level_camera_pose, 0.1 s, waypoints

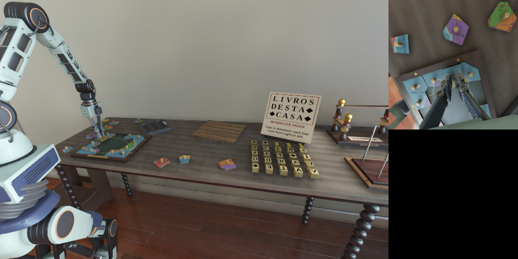R -579 435 960, 0 100 0, 31 0 95, 11. Base. Camera 488, -3 42 91, 100 7 0
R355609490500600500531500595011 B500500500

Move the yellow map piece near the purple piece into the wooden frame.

R355609490500600500531500595007
